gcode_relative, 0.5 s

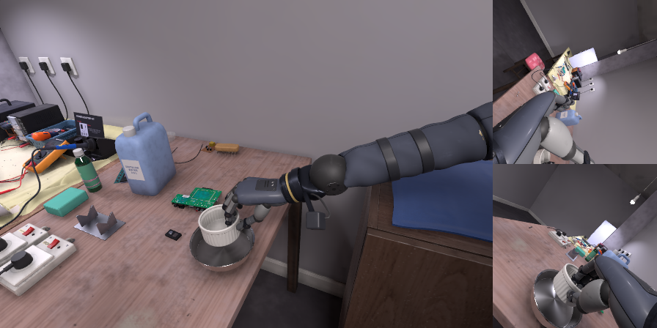R 598 -306 99, 43 9 -90, 86 25 44, 1, tips 16 40 123, 20 58 125, 4 54 125, -13 61 121, -28 53 109. L 570 49 449, 30 -94 17, -92 -24 31, 96, tips 15 12 123, 21 -106 124, 4 -106 125, -13 -107 122, -28 -104 102. Camera 382 35 492, 40 -75 -52, -90 -43 -7

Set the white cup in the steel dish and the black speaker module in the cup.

T1 G91 G1 X0.5 Y3.4 Z-2.2 A0.0 B0.0 C0.3 S0.0
T1 M100 (thumb) -1.5 -0.5 0.7
T2 G91 G1 X0.0 Y0.1 Z0.0
